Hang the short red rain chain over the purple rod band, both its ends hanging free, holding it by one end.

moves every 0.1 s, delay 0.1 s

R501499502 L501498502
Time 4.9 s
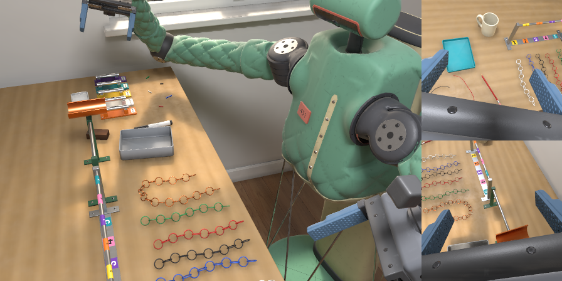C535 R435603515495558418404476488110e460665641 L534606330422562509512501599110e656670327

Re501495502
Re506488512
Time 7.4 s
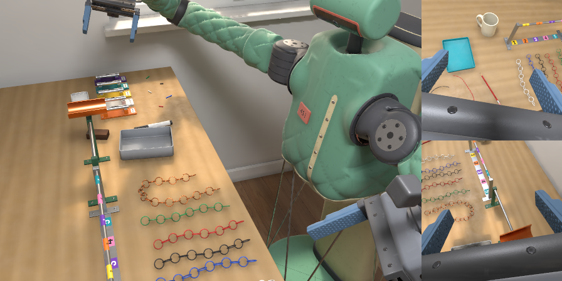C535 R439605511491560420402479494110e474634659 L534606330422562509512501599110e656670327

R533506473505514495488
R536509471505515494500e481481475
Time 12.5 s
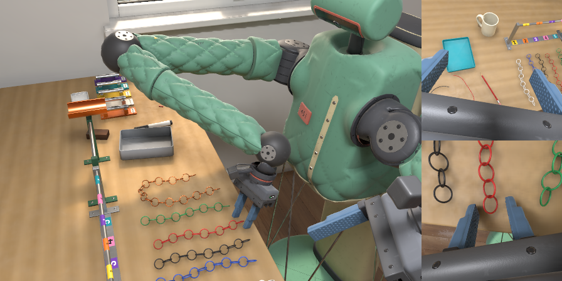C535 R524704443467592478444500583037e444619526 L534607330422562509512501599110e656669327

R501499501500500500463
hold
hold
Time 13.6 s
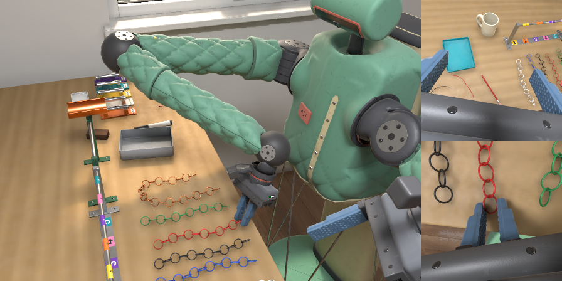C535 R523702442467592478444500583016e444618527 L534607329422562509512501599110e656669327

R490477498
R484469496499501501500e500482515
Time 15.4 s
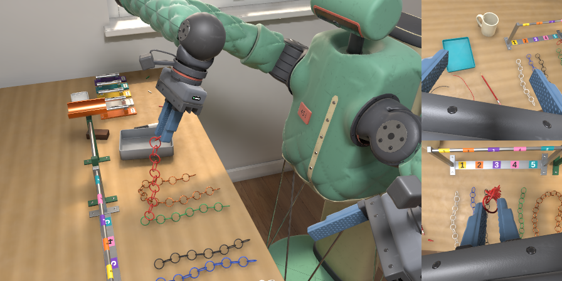C535 R477619424462590478451500587016e452582553 L535607330422562509512501599110e656669327

R486469492
R488476493
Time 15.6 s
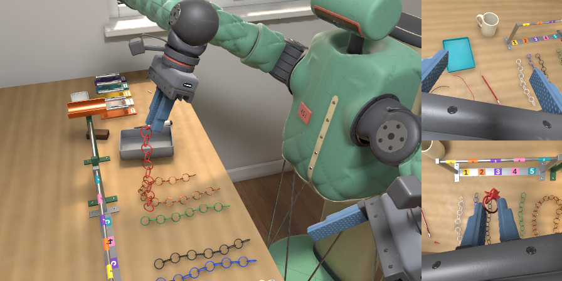C535 R473612421461590478452500588016e453580552 L534607329422562509512501599110e656669327

R491482495500500501500
R493486497
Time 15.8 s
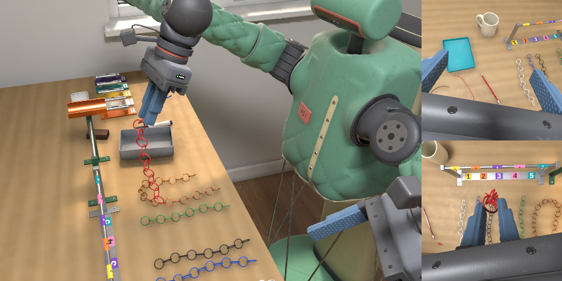C535 R471609420461589478452500588016e454579551 L534607330422562509512501599110e656669327

R496491498499501501500
hold
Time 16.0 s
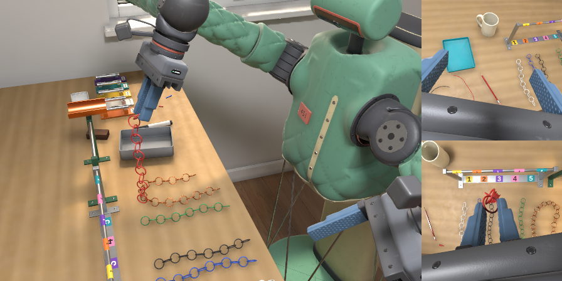C535 R470607419460589478452500588016e454578550 L534607330422562509512501599110e656669327

hold
hold
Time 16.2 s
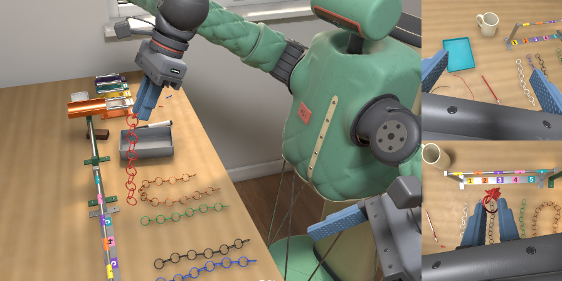C535 R470607419460589478453500588016e454578550 L534607330422562509512501599110e656669327

hold
hold
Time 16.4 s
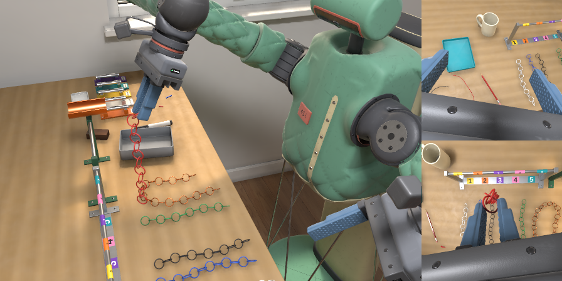C535 R470607419460589478453500588016e454578550 L534607330422562509512501599110e656669327

hold
hold
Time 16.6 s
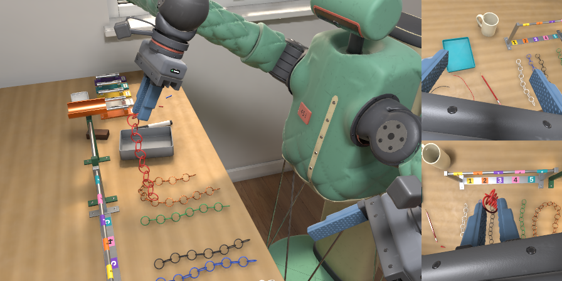C535 R470607419460589478453500588016e454578550 L534607330422562509512501599110e656669327

hold
hold
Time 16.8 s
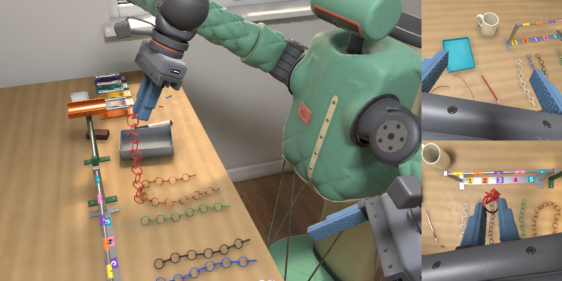C535 R470607419460589478453500588016e454578550 L534607330422562509512501599110e656669327

hold
hold
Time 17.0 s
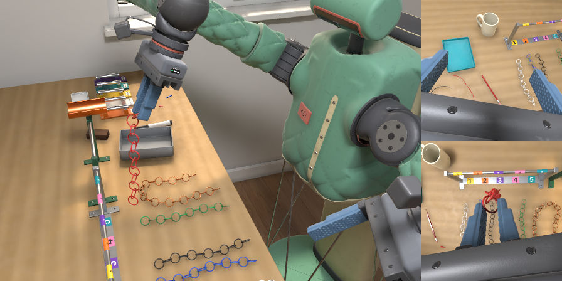C535 R470607419460589478453500588016e454578550 L534607330422562509512501599110e656669327

R498498501
R494497500
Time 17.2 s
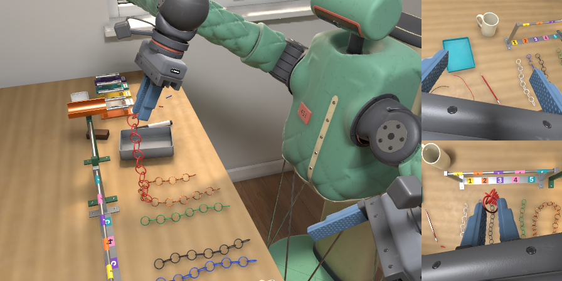C535 R469607419460589478452500588016e454578550 L534607330422562509512501599110e656669327

R487497498
R481497496
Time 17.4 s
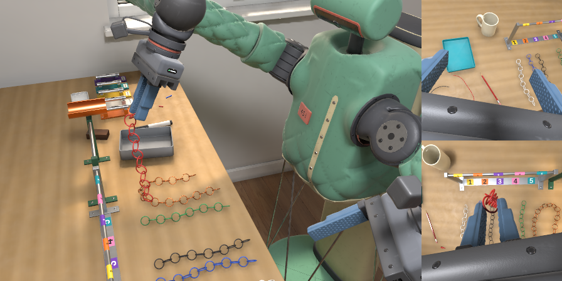C535 R467606418460589478452500588016e454579550 L535607330422562509512501599110e656669327

R474496493500500501500
R468496491
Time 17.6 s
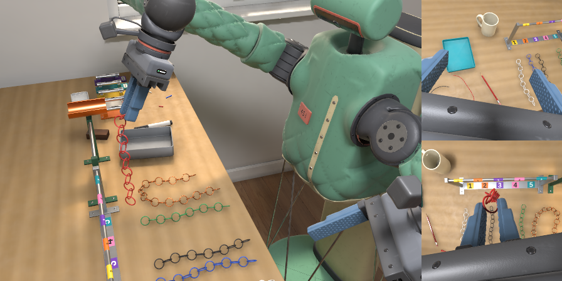C535 R461606416460589478452500588016e453580549 L534607330422562509512501599110e656669327

R462497490499501501500e498507489
R459500489
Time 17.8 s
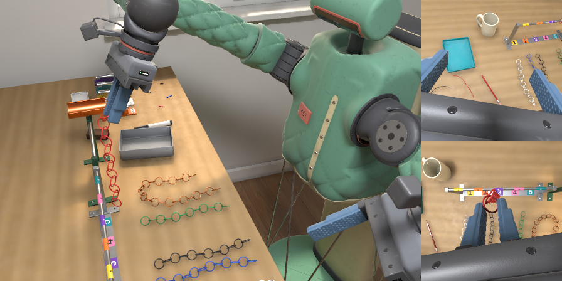C535 R452606413459589479453500588016e453581548 L534607329422562509512501599110e656669327

R459507488
R462518489499500502500
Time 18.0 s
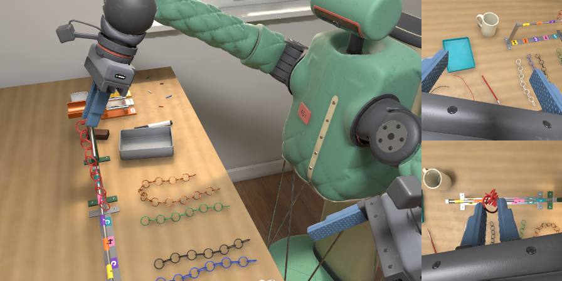C535 R443607411459589478453500588016e452584546 L535606330422562509512501599110e656669327

R471529493
R485537497499501501500
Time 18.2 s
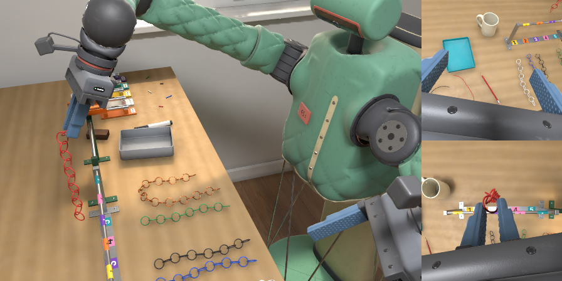C535 R436614408458588478453500588016e450588545 L534607329422562509512501599110e656669327

R502540502499501501500
R518539506
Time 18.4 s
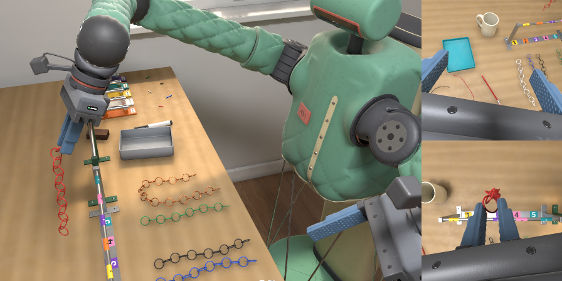C535 R435623408457588478454500589016e448592546 L534607329422562509512501599110e656669327

R529532511499501501500e496509499
R535528513
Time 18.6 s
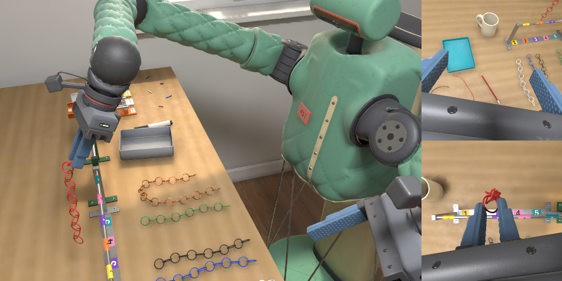C535 R440629409457587478454500589016e447593547 L534607330422562509512501599110e656669327

R538524513500500501500
R539524513
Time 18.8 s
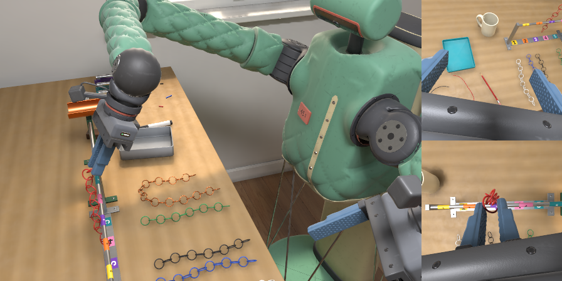C535 R450637413455587477455500589016e446594549 L535606330422562509512501599110e656669327

R539524513500501500500
R538525513
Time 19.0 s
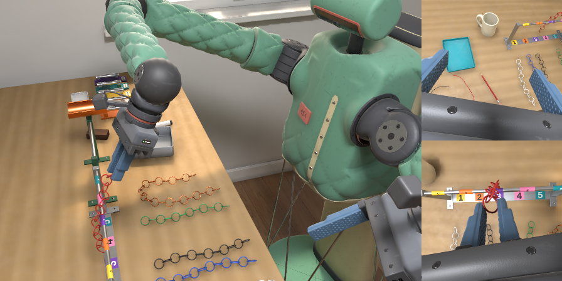C535 R458643415455586478455500589016e446595549 L534607330422562509512501599110e656669327

R534529512
R529535510500500501500e497511489
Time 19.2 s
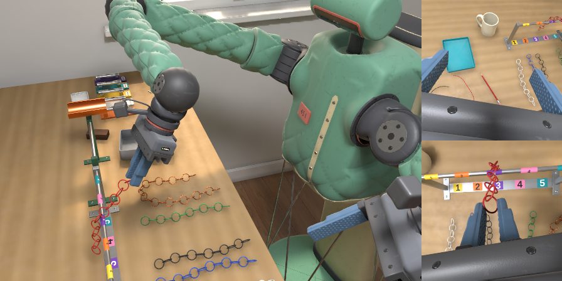C535 R466649418455586478456500590016e445597548 L534607330422562509512501599110e656669327

R520541507499501501500e496515488
R512543505e495521488
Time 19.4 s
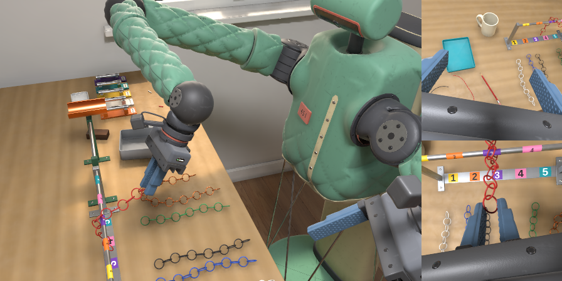C535 R471658419454586477456500590016e445599547 L535606330422562509512501599110e656669327

R503546503
R494543500500500501500
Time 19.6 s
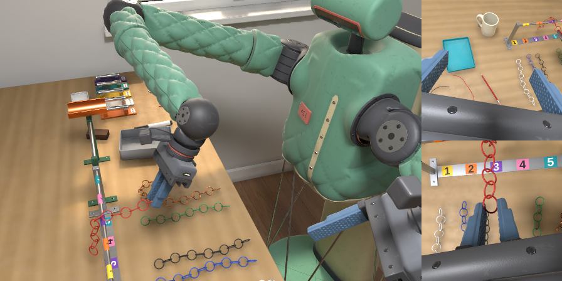C535 R471669419454586478456500590016e443604545 L535607329422562509512501599110e656669327

R486539497
R480534495499501501500e495523492
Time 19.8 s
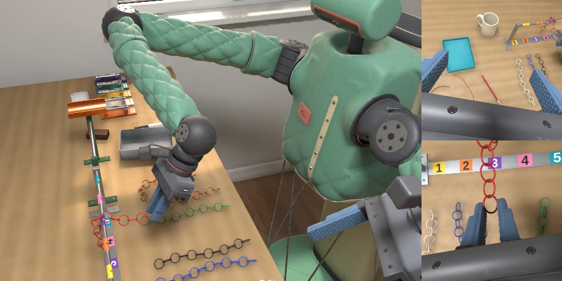C535 R468678418453585478457500590016e442610544 L534607330422562509512501599110e656669327

R477525494
R477518494
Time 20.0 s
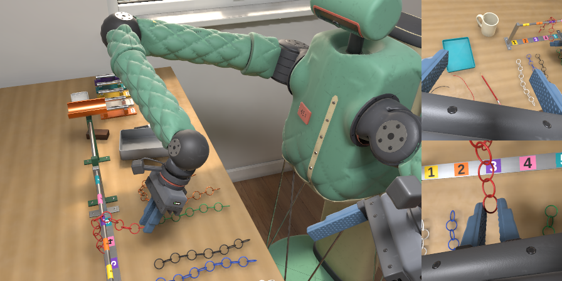C535 R463684417453585478457500590016e441614544 L534607329422562509512501599110e656669327

R480511495
R484506496
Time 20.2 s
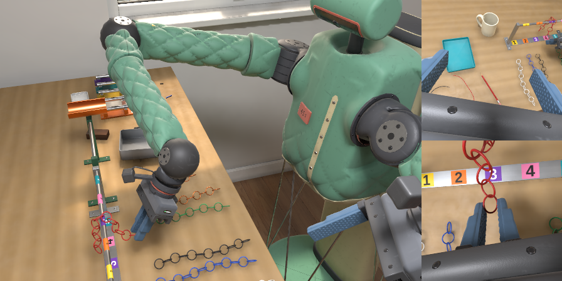C535 R459688415453585478457500590016e440616544 L534607330422562509512501599110e656669327

R488502498
R494500499
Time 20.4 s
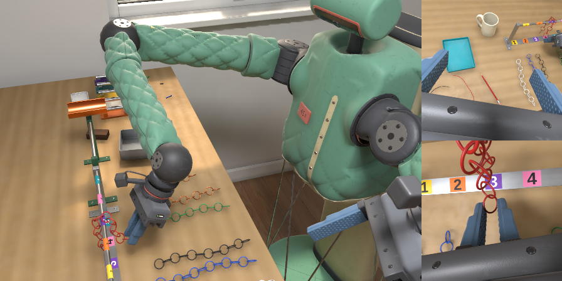C535 R456689414452585478457500590016e440617544 L534607330422562509512501599110e656669327

R498499500
R500498501500500501500
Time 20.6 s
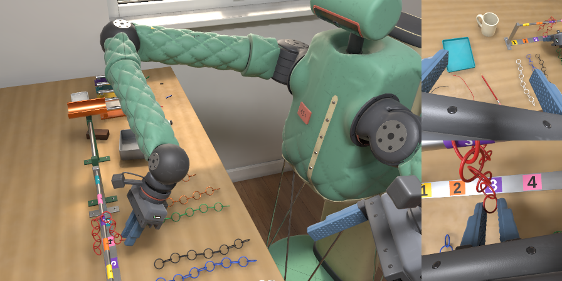C535 R455689414452585477457500590016e440618544 L534607330422562509512501599110e656669327

hold
hold
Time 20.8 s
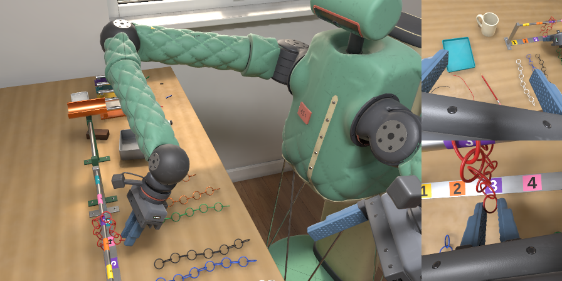C535 R455689414452585478457500590016e440617544 L534607330422562509512501599110e656669327

hold
hold
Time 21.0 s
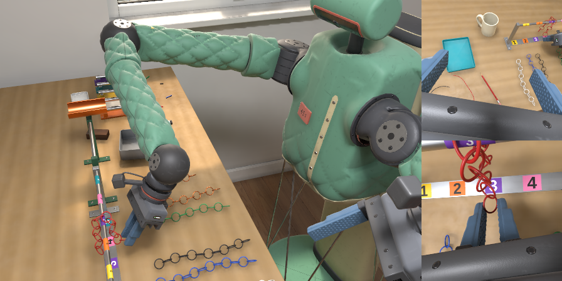C535 R455689414452585478457500590016e440617544 L534607330422562509512501599110e656669327

hold
hold
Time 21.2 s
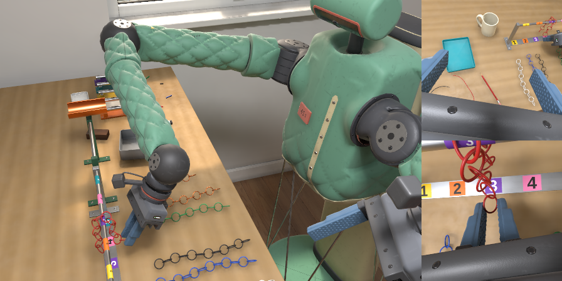C535 R455689414452585478457500590016e440617544 L534607330422562509512501599110e656669327

hold
hold
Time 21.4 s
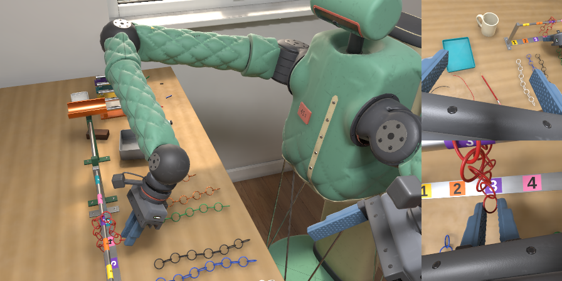C535 R455688414452585478457500590016e440617544 L534607330422562509512501599110e656669327

hold
hold
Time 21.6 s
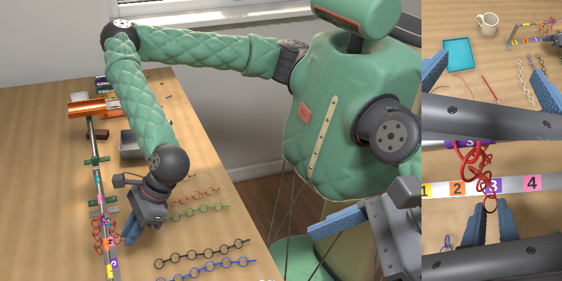C535 R455688414452585478457500590016e440617544 L534607330422562509512501599110e656669327

R500499501500500500529
hold
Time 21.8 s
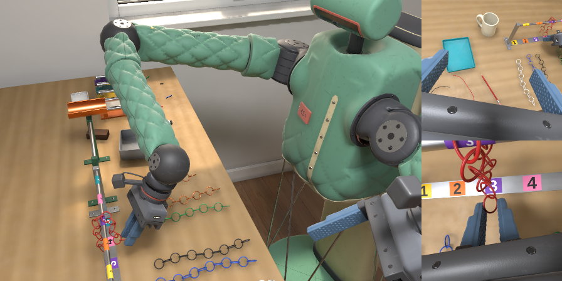C535 R455688414452585478457500590016e440617544 L534607330422562509512501599110e656669327

hold
hold
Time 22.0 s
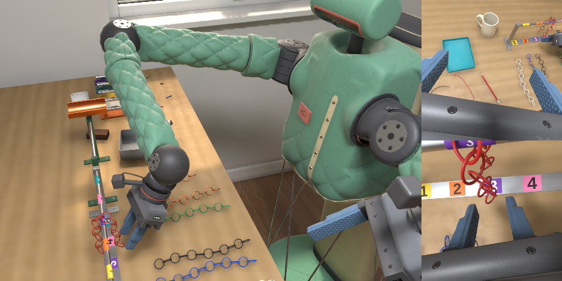C535 R455689414452585478457500590045e440617544 L534607330422562509512501599110e656669327

R502497502
R504495503
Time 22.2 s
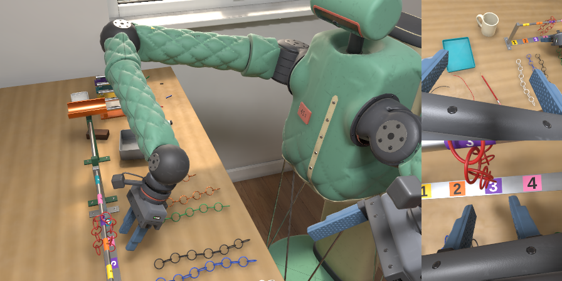C535 R455688414452585478457500590045e440617544 L534607330422562509512501599110e656669327

R507491504
R512484507499500500500e503490498
